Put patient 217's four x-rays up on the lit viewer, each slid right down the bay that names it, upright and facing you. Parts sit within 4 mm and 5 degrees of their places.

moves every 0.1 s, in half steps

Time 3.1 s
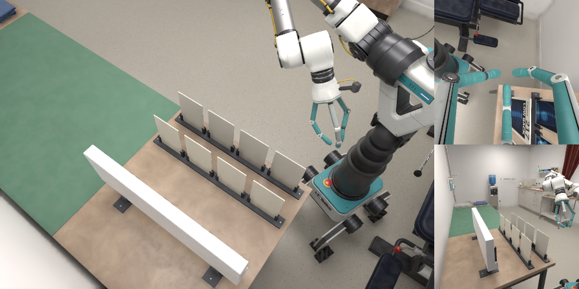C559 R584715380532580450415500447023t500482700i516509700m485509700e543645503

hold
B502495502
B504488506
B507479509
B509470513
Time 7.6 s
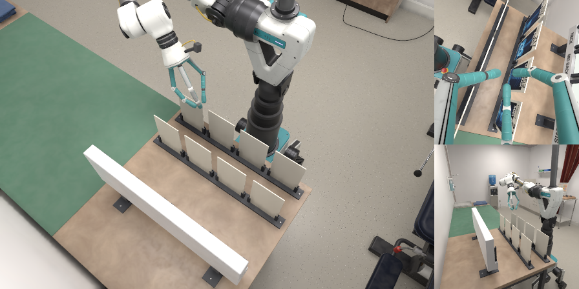C559 R478713416538581456429496430023t500482700i516509700m485509700e421646531

R439488508498516502500e515528554
R439488510496516502500e515534554
R439488512496514500500e513540554
R440488514496514500500e513542552
R444490515496512498500e511548547
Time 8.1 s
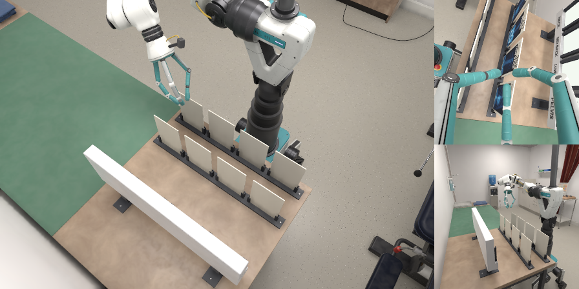C559 R465711418533580450422494438023t500482700i516509700m485509700e424652541

R446490513494512497500e510554541
R451492511494510495500e506558539
R455494510494508495500e503562532
R461498508495506493500e501562526
R465500507497504494500e498562520
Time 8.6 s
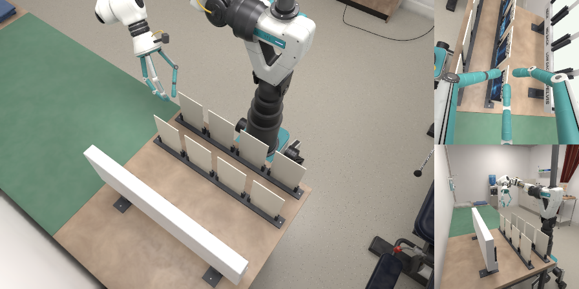C559 R455710420532577445418494443023t500482700i516509700m485509700e426662549

R470500503497502494500e495562512
R476502500497500494500e491564505
R480504496497498494500e490558499
R487506493497496494500e488554495
R491506491497492494500e487544489
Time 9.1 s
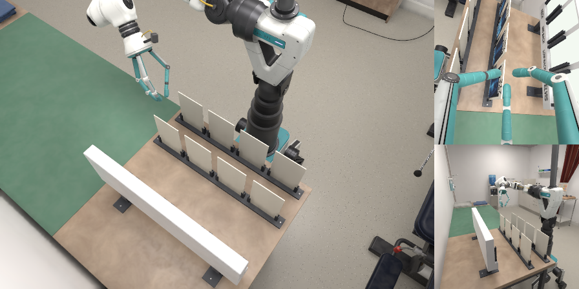C559 R449710421536574443417497444023t500482700i516509700m485509700e424675550

R495506489498490496500e487536485
R497506486498490496500
R502506484500490498500
R504506482500488498500
R506508482502488498500e481524470
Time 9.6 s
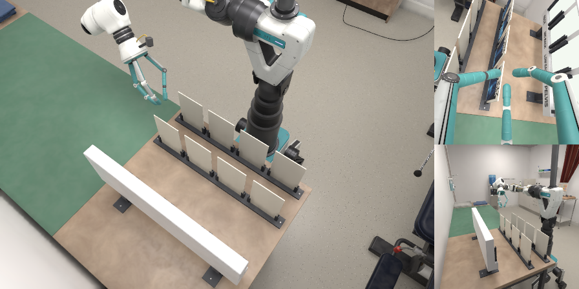C559 R448712419542572444421499438023t500482700i516509700m485509700e420683544

R508506483502486500500e483506470
R508506483502486502500e483494470
R510504483504486502500e483494468
R508506483504486504500e483496468
R508504485506486505500e483494466
